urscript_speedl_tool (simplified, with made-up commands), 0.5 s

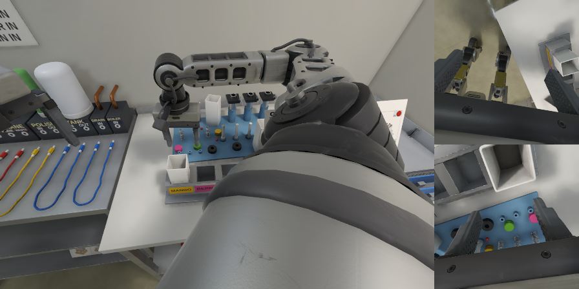R -100 372 375, 0 100 1, -100 0 -1, 68. L -272 206 162, 0 100 0, 49 0 87, 110. Base. Head -61 46. Camera 540, 0 72 70, 100 0 0

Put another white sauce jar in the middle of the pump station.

right: speedl(in_tool([-0.227, -0.065, -0.009, 0.00, 0.01, 0.21]), a=5)
right: rq_move(96)
left: speedl(in_tool([0.000, 0.000, 0.000, 0.00, 0.00, 0.00]), a=5)
left: rq_move(0)
set_base([0.000, 0.000, 0.000])
set_head([0.00, 0.00])
